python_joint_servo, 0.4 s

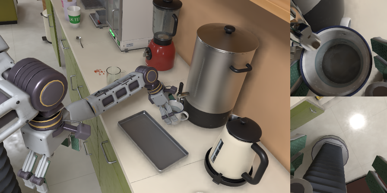R joints 103 23 -86 96 -78 98 -105, 508 12 343, 0 0 -100, 0 -100 0, 112. L joints 46 -9 66 84 -21 -72 -45, 633 625 43, 53 19 -82, 35 -94 1, 112. Torso joints 466. Camera 797 -277 873, -24 73 -64, 93 37 8
right.servo_j([1.789, 0.397, -1.497, 1.684, -1.354, 1.703, -1.833])
right.gripper.move(0.112)
left.servo_j([0.806, -0.149, 1.151, 1.470, -0.362, -1.258, -0.780])
left.gripper.move(0.112)
torso.move(0.466)

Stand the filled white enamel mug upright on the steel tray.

right.servo_j([1.789, 0.396, -1.497, 1.683, -1.354, 1.703, -1.833])
left.servo_j([0.807, -0.147, 1.151, 1.467, -0.362, -1.257, -0.779])
left.gripper.move(0.073)
